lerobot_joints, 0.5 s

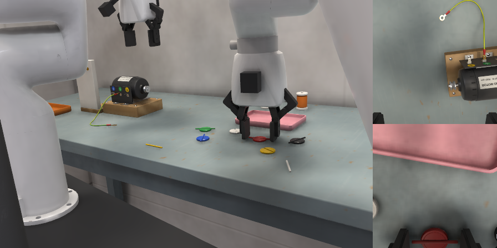R joints 64 31 -15 100 10 51 27, 426 116 826, -1 0 -100, 29 -96 0, 50. L joints -75 -23 48 127 18 70 144, 433 470 998, 0 0 -100, 0 100 0, 89. Camera -162 -295 1049, 66 70 -28, 71 -70 -8
{"right_j1.pos": 63.8, "right_j2.pos": 30.7, "right_j3.pos": -15.4, "right_j4.pos": 100.2, "right_j5.pos": 10.3, "right_j6.pos": 50.8, "right_j7.pos": 26.9, "right_grip.pos": 56, "left_j1.pos": -75.4, "left_j2.pos": -23.3, "left_j3.pos": 47.9, "left_j4.pos": 126.5, "left_j5.pos": 18.1, "left_j6.pos": 70.5, "left_j7.pos": 143.8, "left_grip.pos": 100}

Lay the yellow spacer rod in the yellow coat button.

{"right_j1.pos": 64.5, "right_j2.pos": 29.8, "right_j3.pos": -15.6, "right_j4.pos": 99.5, "right_j5.pos": 9.6, "right_j6.pos": 52.3, "right_j7.pos": 28.1, "right_grip.pos": 56, "left_j1.pos": -75.4, "left_j2.pos": -23.3, "left_j3.pos": 47.9, "left_j4.pos": 126.5, "left_j5.pos": 18.1, "left_j6.pos": 70.5, "left_j7.pos": 143.8, "left_grip.pos": 100}
